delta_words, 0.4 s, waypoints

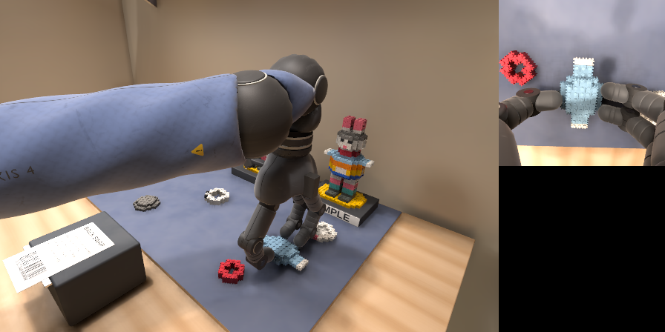R 58 327 370, 0 100 0, 70 1 71, 44, tips 0 -35 159, 15 31 160, -15 31 160. Base. Camera 356, 1 43 90, 100 -2 0

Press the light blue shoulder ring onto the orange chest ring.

R left 4 up 50 away 71 tipaway 0 close 15t500505498i500497499m500496499 B500500500
